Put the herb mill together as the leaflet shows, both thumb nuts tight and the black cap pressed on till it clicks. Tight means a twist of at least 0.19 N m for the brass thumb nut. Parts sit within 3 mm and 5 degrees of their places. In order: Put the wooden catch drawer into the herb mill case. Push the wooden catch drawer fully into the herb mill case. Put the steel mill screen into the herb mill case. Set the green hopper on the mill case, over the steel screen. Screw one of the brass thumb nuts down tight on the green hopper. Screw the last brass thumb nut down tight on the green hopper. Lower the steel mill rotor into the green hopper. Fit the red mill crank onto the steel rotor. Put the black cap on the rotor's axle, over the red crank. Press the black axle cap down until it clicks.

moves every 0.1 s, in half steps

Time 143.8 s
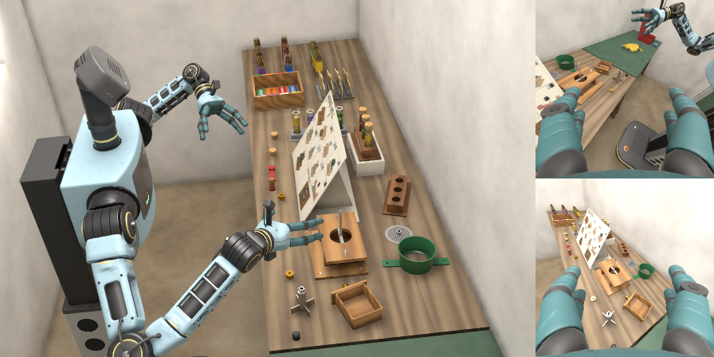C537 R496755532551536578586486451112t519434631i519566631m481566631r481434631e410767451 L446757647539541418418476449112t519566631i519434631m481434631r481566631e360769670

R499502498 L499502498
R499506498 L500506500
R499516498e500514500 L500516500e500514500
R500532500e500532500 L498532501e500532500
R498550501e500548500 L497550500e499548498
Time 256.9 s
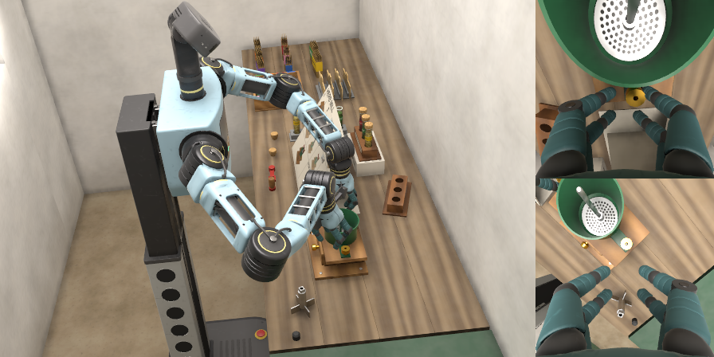C537 R521802570513598516576500436036t518474631i519526631m481526631r481474631e480741494 L531823628500600500400500503034t519530632i519481631m481480631r481520631e493752692

L447504531t499487498
L444502495t499490498
L459500466t500498499
L479500450t500502500
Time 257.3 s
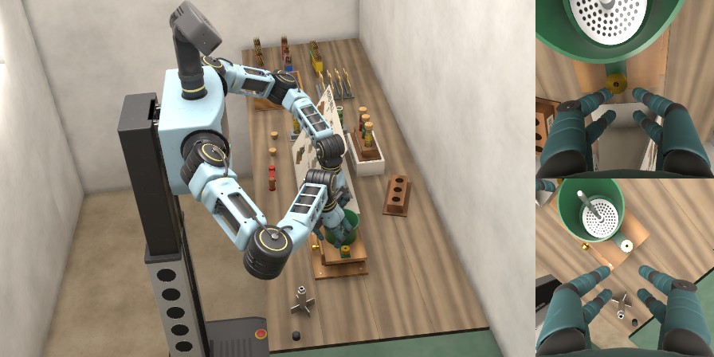C537 R521802571513598516577500436036t518474631i519526631m481526631r481474631e480741494 L525823631501600501400501502026t518517630i519475632m481480631r481520631e490752696

L487502443
L490504456i500511499
L491502476i500514498
Li500512498
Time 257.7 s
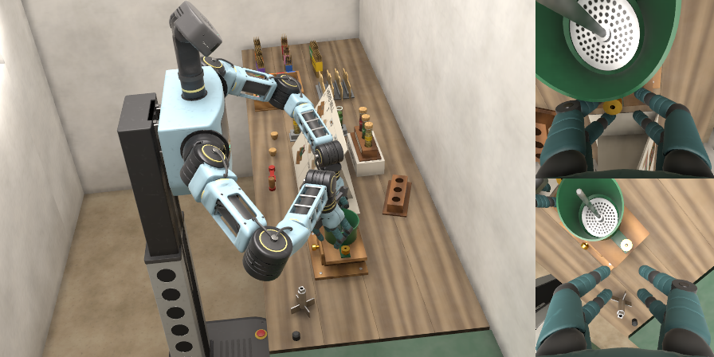C537 R521802570513598516576500436036t518474631i519526631m481526631r481474631e480741494 L524824623500600501400500502028t518520631i519476632m481480631r481520631e492753691

Li500506498
hold
hold
L533500499m500501499
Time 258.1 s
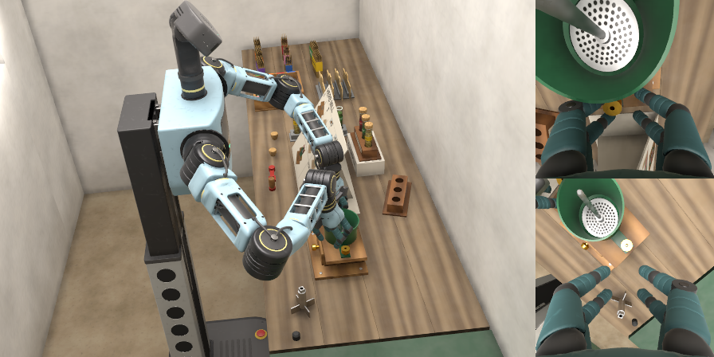C537 R521802571513598516576500436036t518474631i519526631m481526631r481474631e480741494 L524824623500600501400500503023t518520631i519481631m481479631r481520631e492753691

L561500501
L561500517i500501500
L535502533i500497501
L514500548m500499500
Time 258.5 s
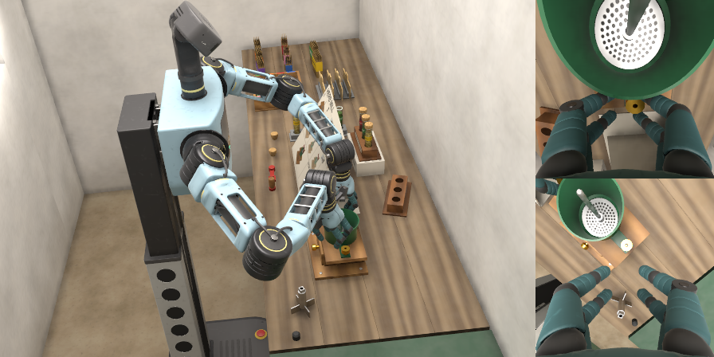C537 R521802570513598516576500436036t518474631i519526631m481526631r481474631e480741494 L531824623499600500400499503022t519522631i519483630m481480631r481520631e494752688

L501502561i500497501
L475502555t499492499
L447504533t498487498
L444502495t499490498
